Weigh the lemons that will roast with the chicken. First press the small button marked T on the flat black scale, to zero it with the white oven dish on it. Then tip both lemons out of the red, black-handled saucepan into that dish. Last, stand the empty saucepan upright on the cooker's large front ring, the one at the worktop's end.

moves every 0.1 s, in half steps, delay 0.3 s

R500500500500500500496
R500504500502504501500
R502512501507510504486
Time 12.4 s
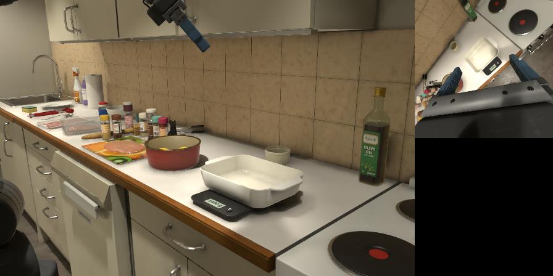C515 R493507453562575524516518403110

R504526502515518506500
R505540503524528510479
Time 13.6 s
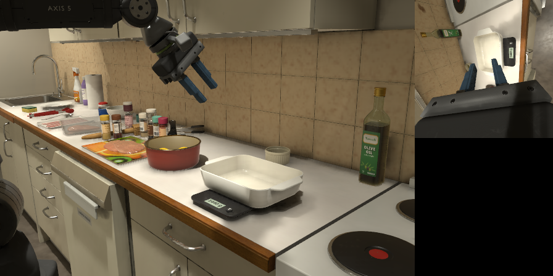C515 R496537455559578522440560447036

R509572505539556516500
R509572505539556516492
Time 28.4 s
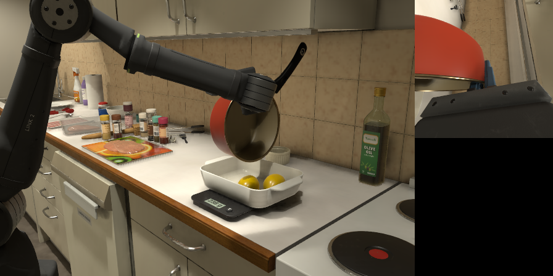C515 R520539500498510599481402509006

R538514459470510480500
R541518456470508480500
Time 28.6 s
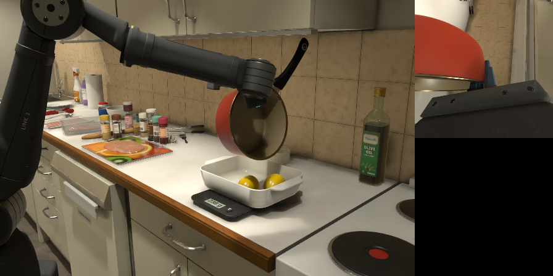C515 R523537497504523597472407524006

R540518455470508480500
R538520454471510482500
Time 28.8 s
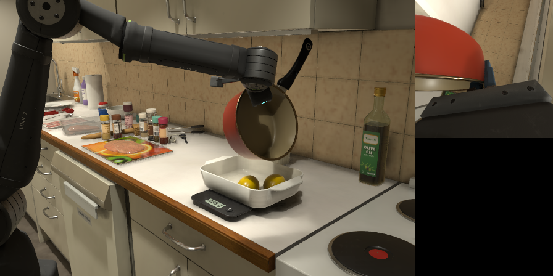C515 R527538492509534593467413535006

R541522454469510481500
R545536449469508481500
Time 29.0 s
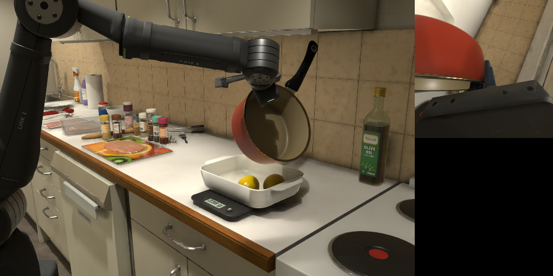C515 R531541488515545588462420547006

R547548446469508481500
R548562440468508483500
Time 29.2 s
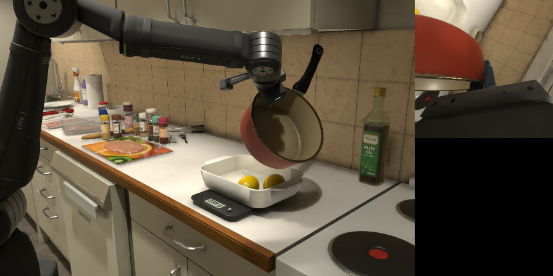C515 R535543483521553582459429557006

R550572436467510485500
R554580433466510487500
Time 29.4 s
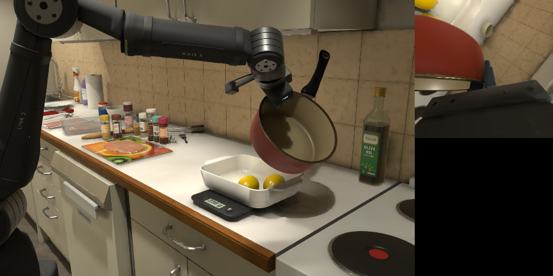C515 R540547477527561574456439566006

R554580433466508487500
R555580432467508485500
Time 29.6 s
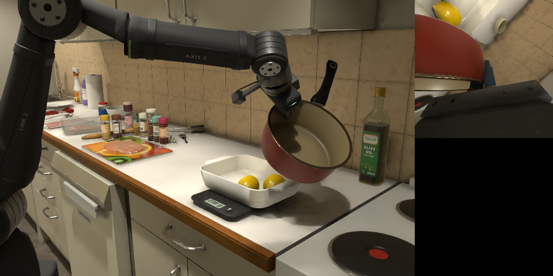C515 R544551473532566568455447572006

R553580431467510485500
R549578433466508487500
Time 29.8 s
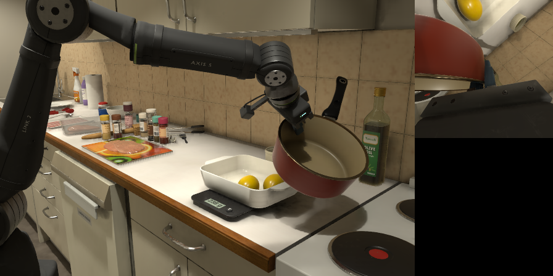C515 R551562464539573556456462581006

R547574437470508488500
R544570442474508489500
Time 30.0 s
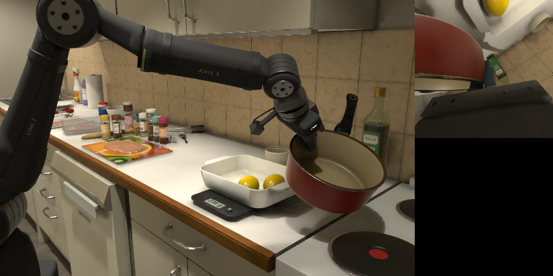C515 R557571457544577545457474586006

R540564446476506490500
R532562453480504491500
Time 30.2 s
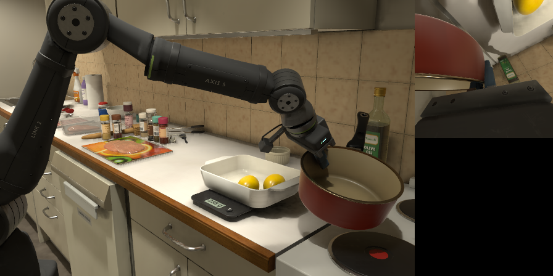C515 R563579449549580534459487590006

R523554465485504494500
R514544478490502497500
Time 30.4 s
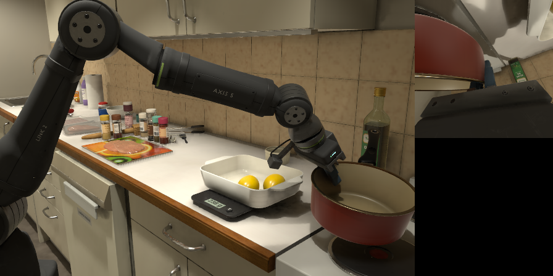C515 R568587443553581525461496592006

R508532486495500497500
R504520493
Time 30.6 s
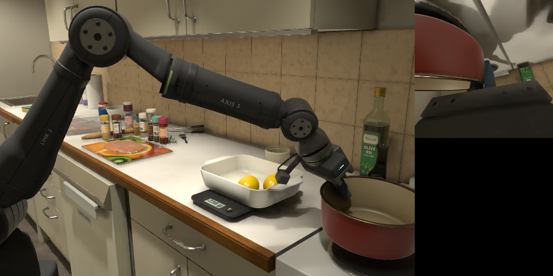C515 R571592439555581520462503593006

R499512497496500498500
hold
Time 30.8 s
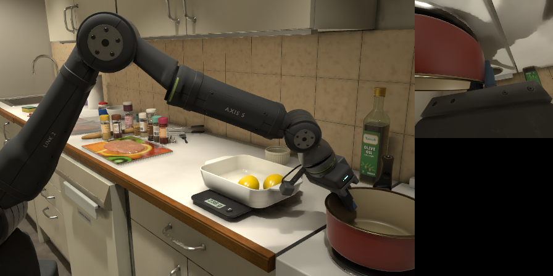C515 R574599436556582516463507593006

R499502502503500499500
hold
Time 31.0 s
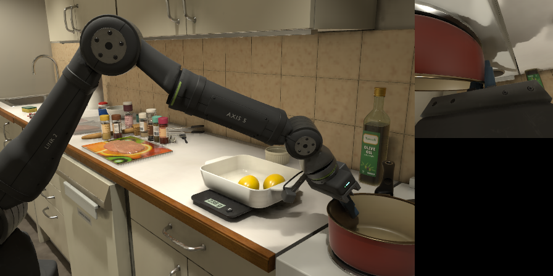C515 R574601434556581515463509593006

hold
R500506500500500500526
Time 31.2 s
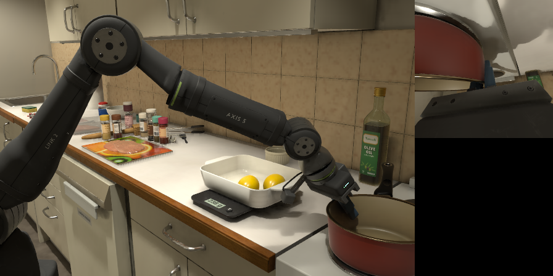C515 R574602435557581513463510592006

hold
hold
